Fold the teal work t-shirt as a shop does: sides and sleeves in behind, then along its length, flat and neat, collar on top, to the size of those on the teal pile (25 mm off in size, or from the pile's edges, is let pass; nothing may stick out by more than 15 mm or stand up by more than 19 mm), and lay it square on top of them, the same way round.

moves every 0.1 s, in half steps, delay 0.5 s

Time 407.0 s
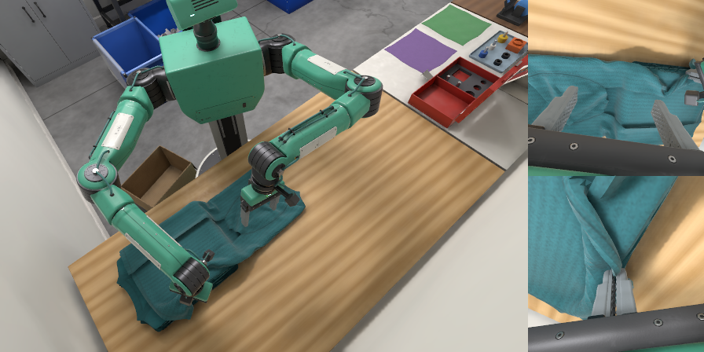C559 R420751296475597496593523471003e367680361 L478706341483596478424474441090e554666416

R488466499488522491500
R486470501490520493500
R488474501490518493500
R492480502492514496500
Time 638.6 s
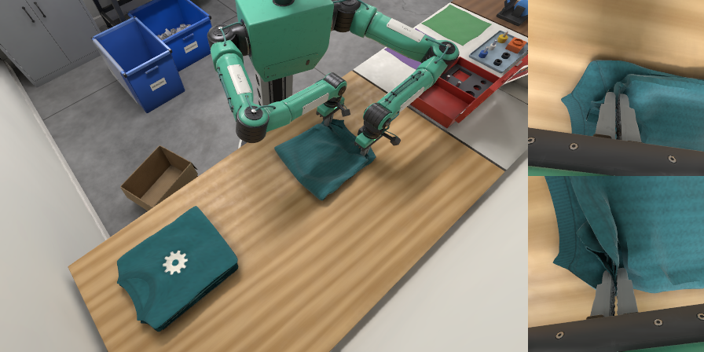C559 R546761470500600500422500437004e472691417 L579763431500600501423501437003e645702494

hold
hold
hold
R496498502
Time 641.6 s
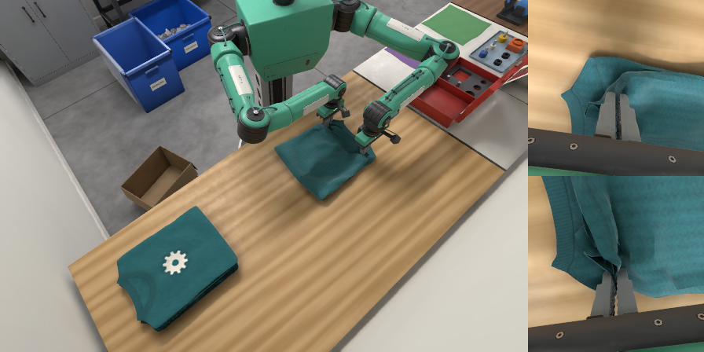C559 R547765471500600500422500437004e473693417 L578760430500600500422500437003e645701494

R500502500500500500510
R502502502
R506500506500500500519
R508498508
R508498508500500500510
R506500508
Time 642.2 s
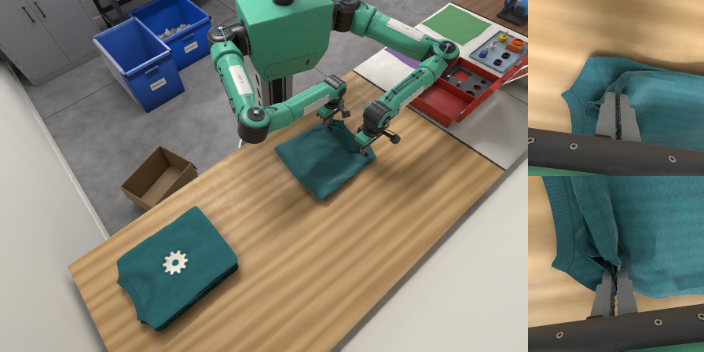C559 R547765471500600500422500437004e473693417 L578760430500600500422500437003e645701494

R506500508500500500509
R506500508
R506498506
hold
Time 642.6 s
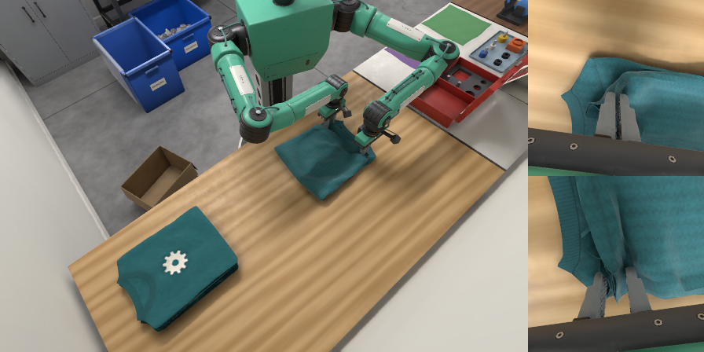C559 R548765472499600500422499437023e475694418 L578760430500600501422501437003e645701494

R500500504500500498497
R498500502500500498490
R498498502500500500497
R498498502500500500509
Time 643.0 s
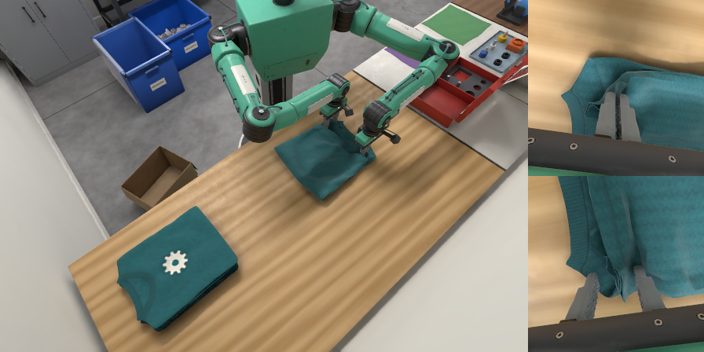C559 R550765473499600500422499437042e477694419 L578760430500600500422500437003e645701494

hold
hold
hold
hold
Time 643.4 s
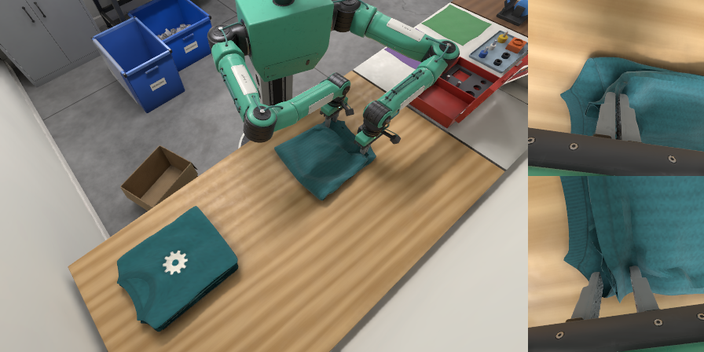C559 R551765474500600500422500437032e478694419 L578760430500600500422500437003e645701494

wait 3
R498494500
R498486500
R500480500
R500478500
R504482496498500498500
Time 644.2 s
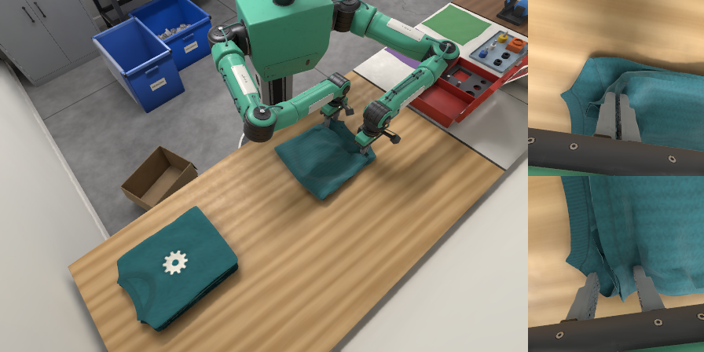C559 R551765474499600500422500437041e478694419 L578760430500600500422500437003e645701494

R509486488
R513490483
R515494481
R513496485
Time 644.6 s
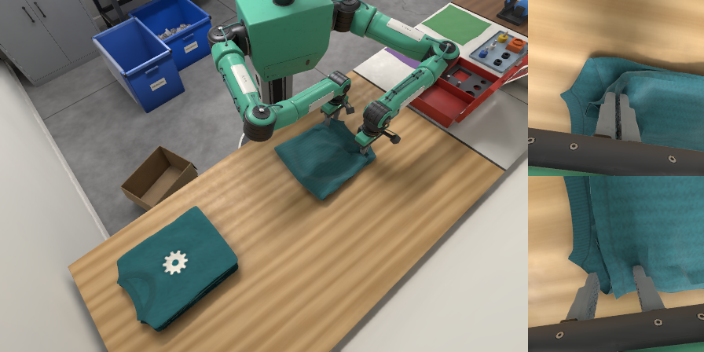C559 R551762473499600500422500437041e478693419 L578760430500600501422501437003e645701494

R509498488
R502498494
hold
hold
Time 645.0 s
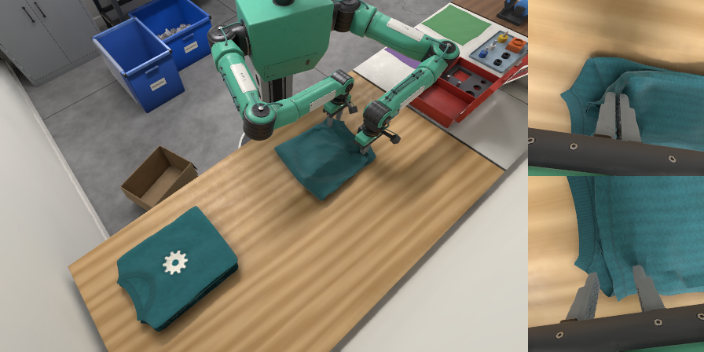C559 R553760470500600499422500437041e478691419 L578760430500600500422500437003e645701494

hold
R500504502
R500510502
R500512502
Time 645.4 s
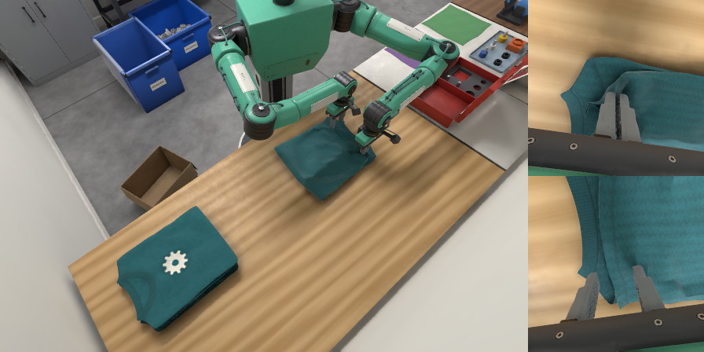C559 R555760468500600500422500437041e478691419 L578760430500600500422500437003e645701494

R498510502
R498510502502498500500
R500510502
R500510502500500500500
R498510504
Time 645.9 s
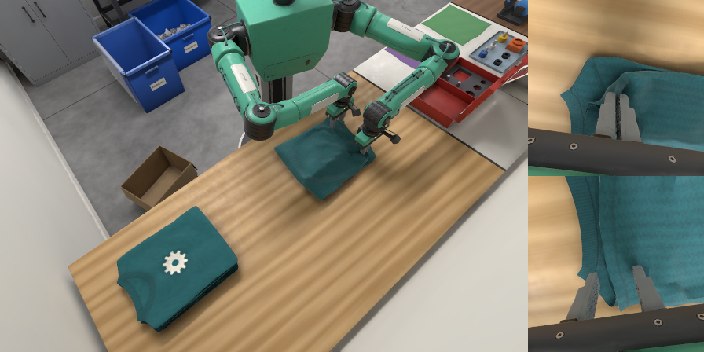C559 R555761468500600499422500437041e478692419 L578760430500600500422500437003e645701494

R498506502
hold
hold
hold
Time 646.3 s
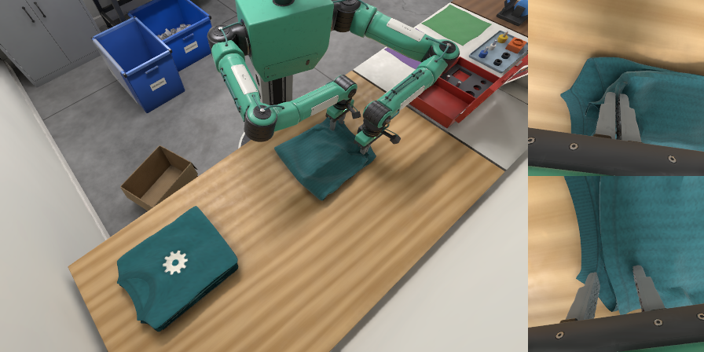C559 R556764468500600501423500437041e478693419 L578760430500600500422501437003e645701494

hold
hold
R498500502
R498502502
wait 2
R498500502
hold
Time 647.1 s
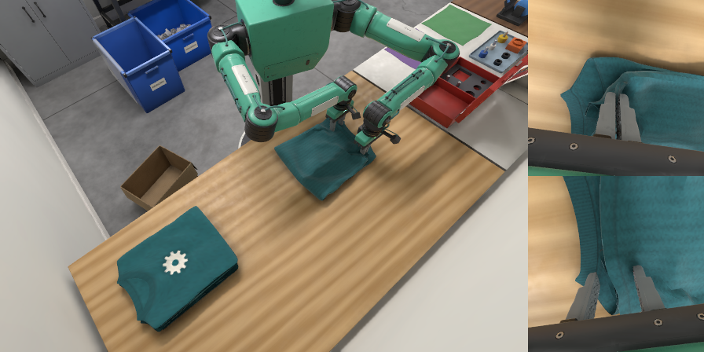C559 R556765469500600500423500437041e479694419 L578760430500600500422500437003e645701494

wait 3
R498500502500500500496
R496502500502500498500
R494500498502500498493
R492500498502500496500
R494502498502500496493
R494502498
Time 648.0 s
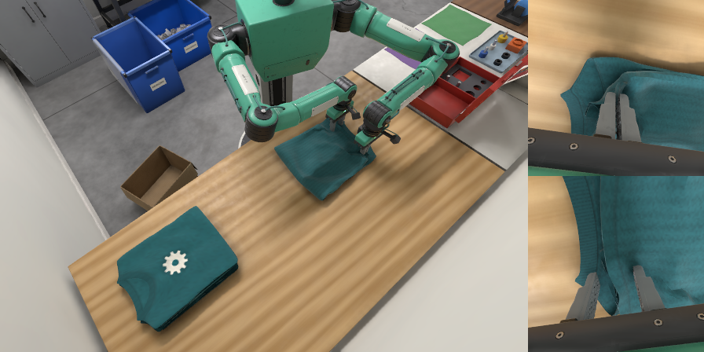C559 R556765469500600500423500437042e479694420 L578760430500600500422500437003e645701494

R494500498500500500496
R494502498500500500500
R494502498500500498495
R492502498
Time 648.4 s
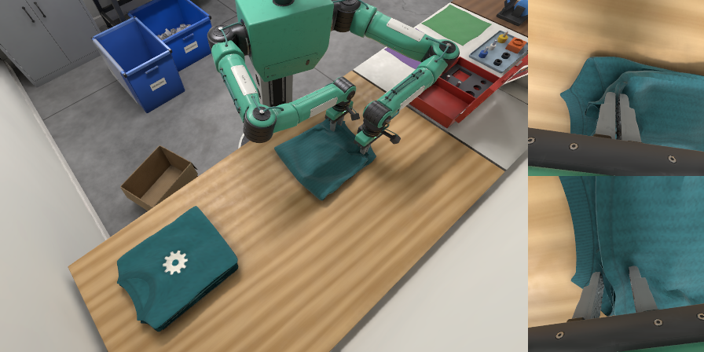C559 R555765468501600501423501437032e477695419 L578760430500600500422500437003e645701494

R492502498500500500495
R492502496
R494502496500500500496
R492502498
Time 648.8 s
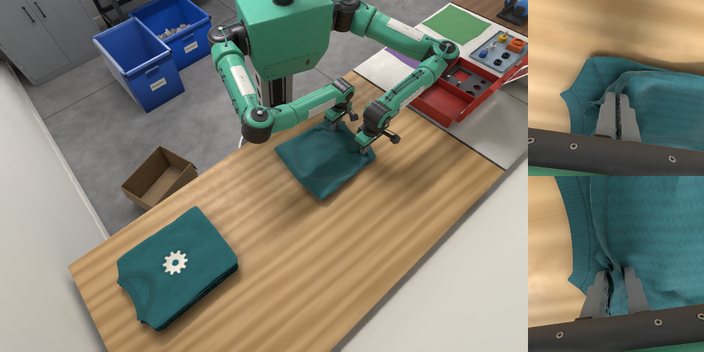C559 R554765467501600502423502437021e476695418 L578760430500600500422500437003e645701494

R492502498500500500497
R492502496
R492502496
hold
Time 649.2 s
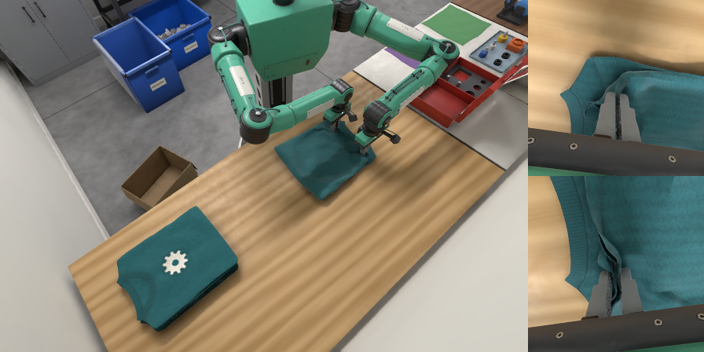C559 R553766467502600501423502437012e475695418 L578760430500600500422500437003e645701494

hold
hold
hold
hold
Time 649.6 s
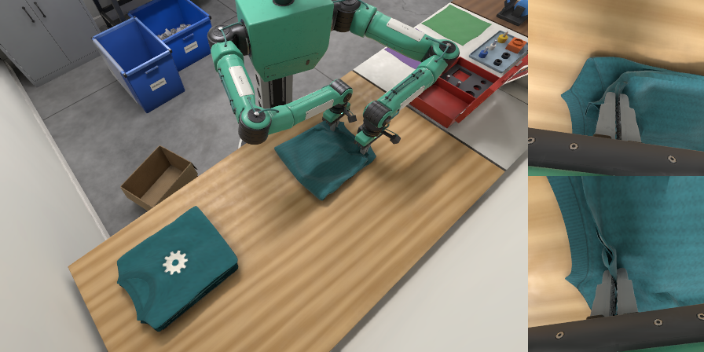C559 R552766466502600502423502436004e473695418 L578760430500600500422500437003e645701494

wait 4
R496498500
R494496500
R494492498
R494488498
R492482498498502502500
R492480498
R494480498
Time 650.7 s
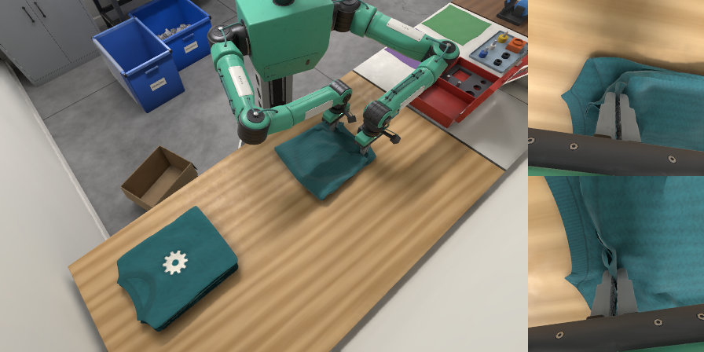C559 R552765466502600502423502436004e473695417 L578760430500600500422500437003e645701494

R494482498498500502500
R496486498
R496492500
hold
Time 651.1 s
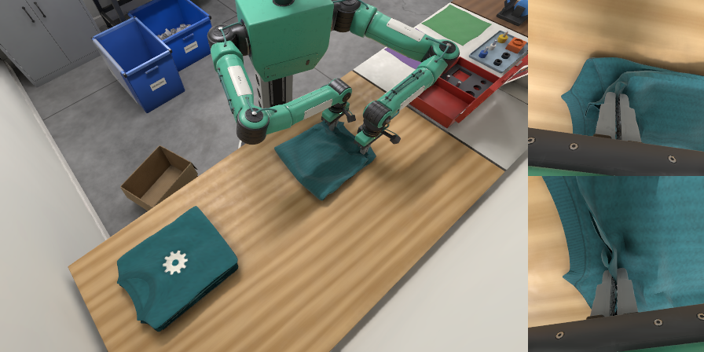C559 R551763465501600501422501437004e472693417 L578760430500600501422501437003e645701494

hold
R498498502
hold
hold
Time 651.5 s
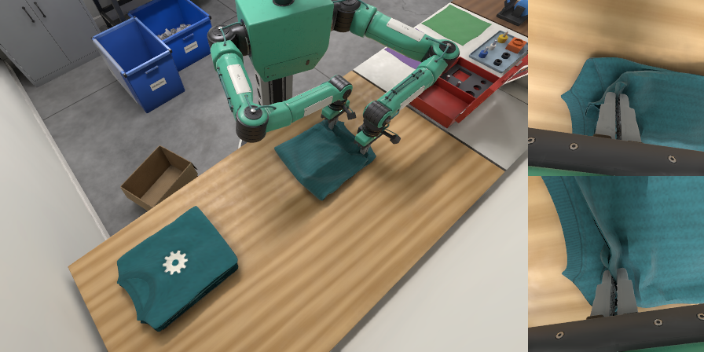C559 R550760464500600500422500437004e472691417 L578760430500600500422501437003e645701494

hold
R496490500498500502500 L496490500498500502500
R494482498496500504500 L494482498496500506500
R492474496494500508500 L492472496494500508500
R488466493491500512500 L488466493491498510500
R484460491489500513500 L483460489489498511500
R481456487489500511500 L481456487489500511500
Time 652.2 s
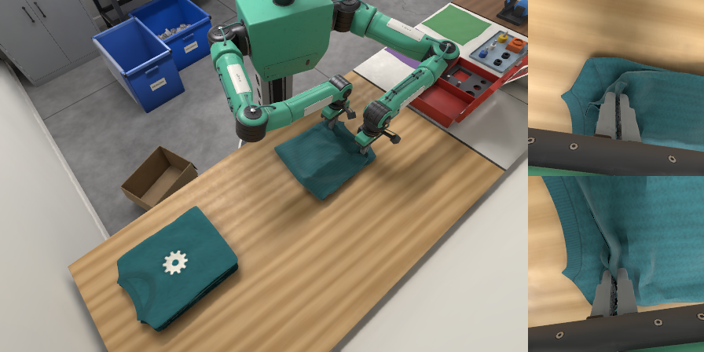C559 R550759464500600500422500437004e472691417 L578760430500600500422500437003e645701494

R479456485494500508500 L477456485493500510500
R475458483498500504500 L475458483496500506500
R471462480498500502500 L471460480
R471464480498500502500 L471462480498500502500
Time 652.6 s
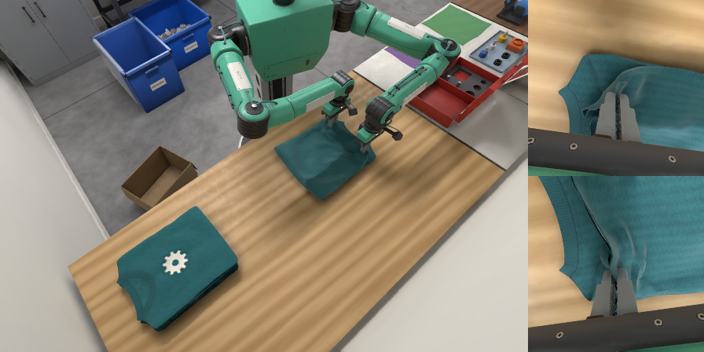C559 R549754463494600496423493437004e474686417 L576755429495600496423493437003e646700496

R471464478 L471464478
R471466478 L471466480
R469468478 L469468480500500498500
R469470478502500498500 L469470478502500496500
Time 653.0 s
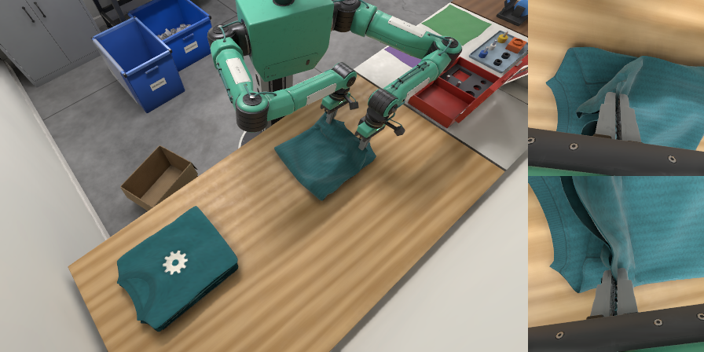C559 R545745460488599491423485438004e472678417 L572746426488599490424485437003e645698494

R469472478504500496500 L467472476504500494500e464478458
R467474476504502494500 L467474478504500494500e464476460
R469478478504500494500 L469476480504500494500
R473482482504500496500 L473480482
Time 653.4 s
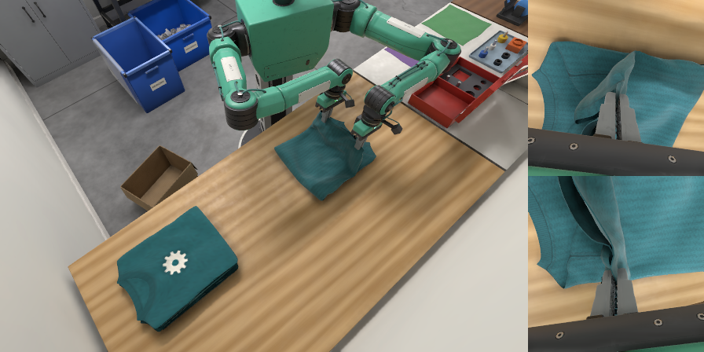C559 R539738455488599490423484438004e465674416 L566739421487599490424483437003e641695488

R481484487502500498500 L479484485502500498500
R486490491500500498500 L486490491502500498500
L494494498500500498500
R498498500
